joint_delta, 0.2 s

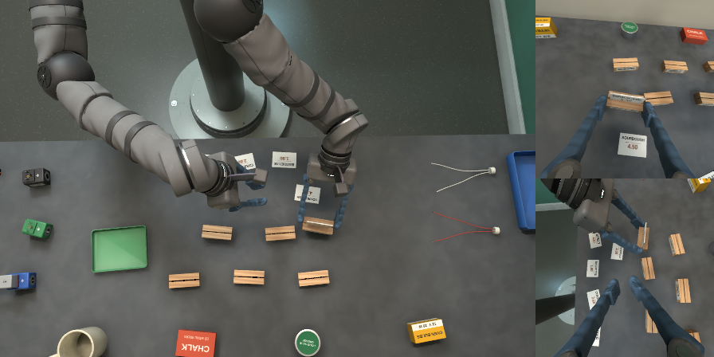R joints 65 1 -58 70 -143 102 -71, 576 150 135, -1 46 -89, 99 11 5, 20. L joints 108 -23 144 109 125 61 39, 616 292 57, 64 -10 -76, -15 -99 0, 68. Camera 754 169 1050, -22 0 -97, -1 100 0

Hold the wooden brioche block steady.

R499485494485495477542500 L493512497495474523473490
